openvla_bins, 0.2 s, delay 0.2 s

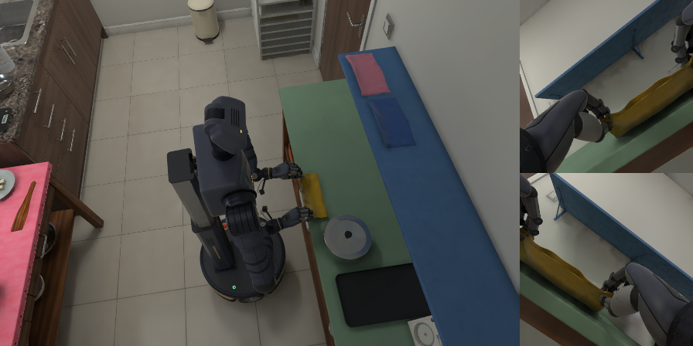R 229 189 1669, 87 0 49, 39 -60 -70, 1, tips 15 41 122, 20 56 124, 4 59 125, -12 54 122, -28 56 109. L 199 16 1772, 91 20 36, -42 43 80, 0, tips 17 -44 122, 21 -58 125, 4 -55 124, -12 -52 122, -28 -54 109. Base. Camera 2378, -6 -50 -86

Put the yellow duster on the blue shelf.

128 126 124 128 128 128 1 128 128 128 128 128 128 128 128 128 128 128 128 128 128 128 128 126 125 128 128 128 0 128 128 128 128 128 128 128 128 128 128 128 128 128 128 128 128 128 128
